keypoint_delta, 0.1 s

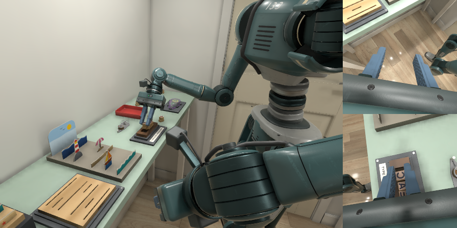R -87 372 734, -21 77 -61, -95 -1 31, 17. L 21 303 288, -29 74 61, 90 0 43, 52. Base. Camera 438, 2 41 91, 100 -5 0

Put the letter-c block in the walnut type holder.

R500507501485500505517500495 L500500500 B500500500
